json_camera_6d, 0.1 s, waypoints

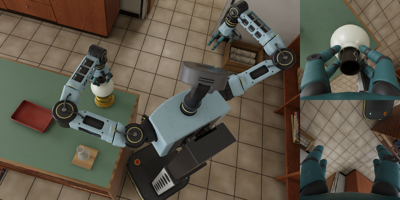R 391 -322 1267, -10 45 89, -86 41 -31, 112, tips 19 -66 131, 19 66 131, -19 66 131, -19 -66 131. L -257 -106 1215, -10 45 89, 86 -41 31, 37, tips 19 27 131, 19 -27 131, -19 -25 131, -19 24 131. Base. Camera 1287, 10 -45 -89
{"right": {"position": [0.391, -0.322, 1.267], "rotation": [0.506, 0.790, -0.347, -0.857, 0.413, -0.309], "gripper": 0.112, "thumb": [0.019, -0.066, 0.131], "index": [0.019, 0.066, 0.131], "middle": [-0.019, 0.066, 0.131], "ring": [-0.019, -0.066, 0.131]}, "left": {"position": [-0.257, -0.106, 1.215], "rotation": [-0.506, -0.790, 0.348, 0.857, -0.413, 0.309], "gripper": 0.037, "thumb": [0.019, 0.027, 0.131], "index": [0.019, -0.027, 0.131], "middle": [-0.019, -0.025, 0.131], "ring": [-0.019, 0.024, 0.131]}, "base": [0.000, 0.000, 0.000]}

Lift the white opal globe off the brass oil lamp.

{"right": {"position": [0.391, -0.322, 1.267], "rotation": [0.505, 0.790, -0.347, -0.857, 0.413, -0.309], "gripper": 0.112, "thumb": [0.019, -0.066, 0.131], "index": [0.019, 0.066, 0.131], "middle": [-0.019, 0.066, 0.131], "ring": [-0.019, -0.066, 0.131]}, "left": {"position": [-0.256, -0.111, 1.206], "rotation": [-0.506, -0.790, 0.347, 0.857, -0.413, 0.308], "gripper": 0.022, "thumb": [0.019, 0.019, 0.129], "index": [0.019, -0.013, 0.127], "middle": [-0.019, -0.012, 0.127], "ring": [-0.019, 0.011, 0.127]}, "base": [0.000, 0.000, -0.001]}
